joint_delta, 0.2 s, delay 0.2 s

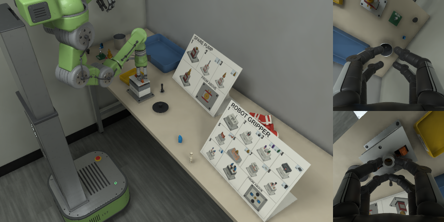R joints -21 -20 66 62 128 137 91, 448 -60 123, 0 -1 -100, 53 85 0, 18, tips 19 -17 146, 18 18 146, -18 6 141, -18 -5 142. L joints 30 22 72 24 105 165 14, 527 456 320, 0 0 -100, -50 87 0, 19, tips 18 18 147, 18 -18 147, -18 -18 147, -18 18 147. Torso joints 802. Base. Camera -256 -1252 1124, 43 60 -68, 81 -59 -1

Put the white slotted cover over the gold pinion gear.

R501500494503504494504485t500518492i500474488m500487494r500513494 L500500500500500500500499i500500500m500501500r500500500 B500500500
